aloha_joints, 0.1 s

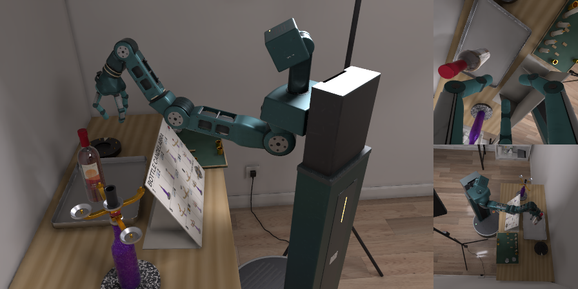R joints -32 93 57 11 -111 168, 556 314 332, 2 -3 -100, -64 -77 1, 56, tips 0 -36 152, 31 18 153, -31 18 152. Torso joints 410. Base. Camera -511 856 901, 61 -59 -52, -70 -71 -2
[-0.559, 1.617, 1.000, 0.189, -1.936, 2.935, 0.38, 0.000, -0.036, 0.152, 0.031, 0.018, 0.153, -0.031, 0.018, 0.152, 0.410, 0.000, 0.000, 0.000]

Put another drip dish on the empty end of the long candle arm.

[-0.448, 1.549, 1.069, 0.194, -1.941, 2.931, 0.38, 0.000, -0.035, 0.152, 0.031, 0.018, 0.153, -0.031, 0.017, 0.152, 0.410, 0.000, 0.000, 0.000]
